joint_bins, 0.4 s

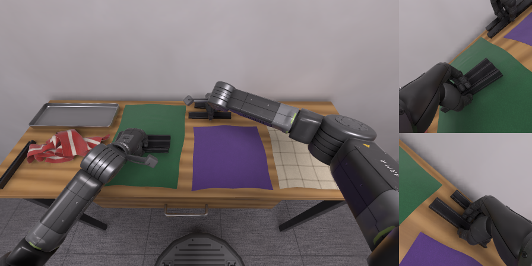R joints 70 19 -82 77 35 -64 62, 607 -43 836, 4 0 -100, 100 8 4, 19, tips 15 29 124, 21 64 125, 4 63 125, -13 61 121, -28 60 109. L joints 7 33 -23 129 6 -74 34, 431 201 847, 24 1 -97, -97 7 -24, 13, tips 15 -33 123, 22 -60 125, 4 -62 126, -12 -58 121, -28 -57 109. Torso joints 294. Base. Head 0 50. Camera 88 1 1378, 61 0 -79, 0 -100 0

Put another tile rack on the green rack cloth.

128 128 128 128 128 128 128 11 128 128 128 128 128 128 128 128 128 128 128 128 128 128 128 128 128 128 128 128 128 128 46 127 140 132 128 118 131 128 120 131 128 126 128 128 126 128 128 128 128 128 128 128
